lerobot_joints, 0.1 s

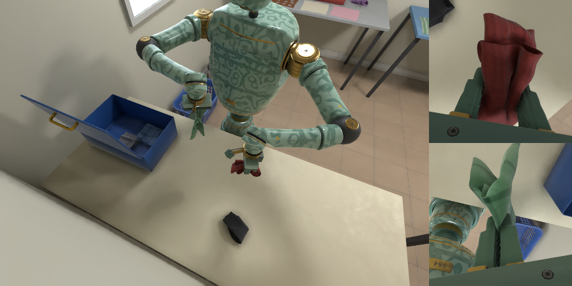R joints 95 14 -89 100 141 -123 88, 374 -29 312, -15 -14 -98, 67 -74 0, 3. L joints 77 56 -81 111 114 -107 32, 428 264 233, 0 0 -100, -84 -55 1, 33. Torso joints 409. Base. Camera 812 368 960, -46 -32 -83, -59 81 1
{"right_j1.pos": 94.6, "right_j2.pos": 13.6, "right_j3.pos": -89.3, "right_j4.pos": 99.8, "right_j5.pos": 141.2, "right_j6.pos": -122.9, "right_j7.pos": 87.5, "right_grip.pos": 3, "left_j1.pos": 77.1, "left_j2.pos": 55.6, "left_j3.pos": -81.3, "left_j4.pos": 111.0, "left_j5.pos": 113.6, "left_j6.pos": -107.1, "left_j7.pos": 32.0, "left_grip.pos": 30, "t1.pos": 408.6, "forward.pos": 0.0, "left.pos": 0.0, "turn_left.pos": 0.0}

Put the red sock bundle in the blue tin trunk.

{"right_j1.pos": 94.6, "right_j2.pos": 13.5, "right_j3.pos": -89.3, "right_j4.pos": 99.6, "right_j5.pos": 141.2, "right_j6.pos": -123.0, "right_j7.pos": 87.5, "right_grip.pos": 0, "left_j1.pos": 77.1, "left_j2.pos": 55.6, "left_j3.pos": -81.2, "left_j4.pos": 110.8, "left_j5.pos": 113.6, "left_j6.pos": -107.1, "left_j7.pos": 31.8, "left_grip.pos": 30, "t1.pos": 408.7, "forward.pos": 1.9, "left.pos": -9.2, "turn_left.pos": -0.4}
